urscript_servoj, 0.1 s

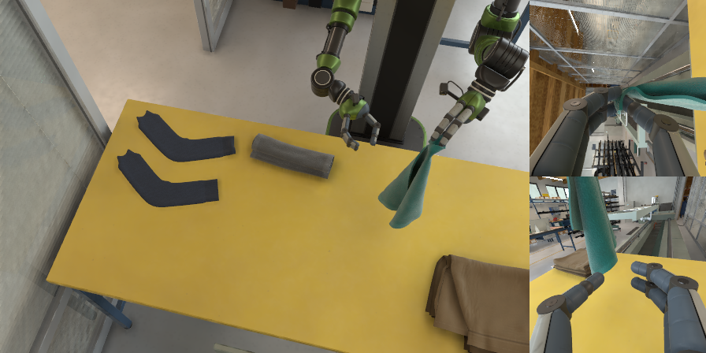R joints 6 -19 93 89 -70 -9, 486 -88 1041, 90 42 -14, 42 -91 0, 34, tips 0 -26 145, 12 25 146, -12 24 146. L joints -7 8 127 16 -92 -17, 626 68 1327, 86 -50 -9, -7 5 -100, 0, tips 0 8 146, 12 -3 147, -12 -3 147. Torso joints 828. Base. Camera 1324 -147 2328, -45 -14 -88, -23 97 -3
servoj([0.1029, -0.3248, 1.6172, 1.5566, -1.2237, -0.1642]) # right
rq_move(186) # right
set_thumb([0.000, -0.026, 0.145]) # right
set_index([0.012, 0.025, 0.146]) # right
set_middle([-0.012, 0.024, 0.146]) # right
servoj([-0.1224, 0.1378, 2.2113, 0.2788, -1.6031, -0.2890]) # left
rq_move(255) # left
set_thumb([0.000, 0.008, 0.146]) # left
set_index([0.012, -0.003, 0.147]) # left
set_middle([-0.012, -0.003, 0.147]) # left
set_torso([0.828])
set_base([0.000, 0.000, 0.0000])

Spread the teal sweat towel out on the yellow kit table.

servoj([0.0288, -0.3263, 1.6249, 1.5978, -1.1607, -0.1846]) # right
rq_move(198) # right
set_thumb([0.000, -0.024, 0.145]) # right
set_index([0.012, 0.023, 0.146]) # right
set_middle([-0.012, 0.022, 0.146]) # right
set_thumb([0.000, -0.015, 0.133]) # left
set_index([0.012, 0.014, 0.138]) # left
set_middle([-0.012, 0.015, 0.138]) # left
